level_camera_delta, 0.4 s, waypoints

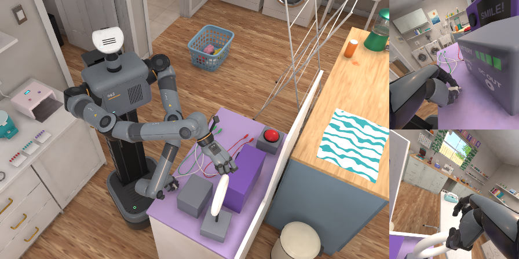R 123 1090 682, 21 97 -12, 59 -23 -78, 16, tips 17 24 108, 26 69 109, 6 44 75, -13 40 67. L -104 1557 854, 31 95 1, -50 18 -85, 0, tips 19 -49 120, 25 -69 127, 6 -44 75, -13 -41 67. Base. Camera 2421, 0 78 63, 100 -1 0

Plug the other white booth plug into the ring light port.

R500500500500500500501t500500500i500500500m500500500r500500500 L500500500500500500537t510540506i502480500m500500500r500500500 B500500500
